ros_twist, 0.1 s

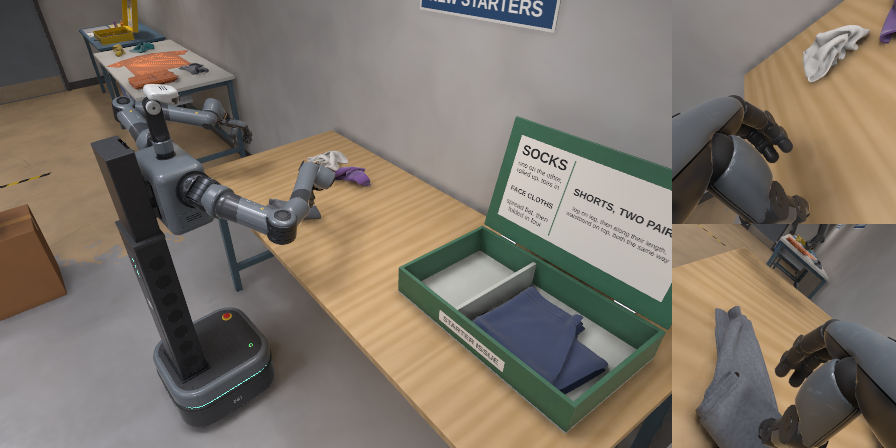R 515 -148 81, 4 23 -97, 18 96 23, 45, tips 17 16 124, 26 78 125, 6 78 124, -15 78 121. L 495 343 184, 0 0 -100, -100 -8 0, 47, tips 16 -15 124, 26 -78 125, 6 -78 124, -15 -78 121. Base. Camera -363 -1563 1076, 48 67 -56, 79 -61 -6

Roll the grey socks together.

right_twist: {linear: {x: -0.021, y: -0.078, z: 0.001}, angular: {x: 0.07, y: -0.04, z: 0.00}}
right_gripper: {position: 0.047}
right_thumb: {thumb_x: 0.000, thumb_y: 0.000, thumb_z: 0.000}
right_index: {index_x: 0.000, index_y: 0.000, index_z: 0.000}
right_middle: {middle_x: 0.000, middle_y: 0.000, middle_z: 0.000}
right_ring: {ring_x: 0.000, ring_y: 0.000, ring_z: 0.000}
left_twist: {linear: {x: 0.000, y: 0.000, z: 0.000}, angular: {x: 0.00, y: 0.00, z: 0.00}}
left_gripper: {position: 0.047}
left_thumb: {thumb_x: 0.000, thumb_y: 0.000, thumb_z: 0.000}
left_index: {index_x: 0.000, index_y: 0.000, index_z: 0.000}
left_middle: {middle_x: 0.000, middle_y: 0.000, middle_z: 0.000}
left_ring: {ring_x: 0.000, ring_y: 0.000, ring_z: 0.000}
cmd_vel: {linear: {x: 0.000, y: 0.000}, angular: {z: 0.00}}
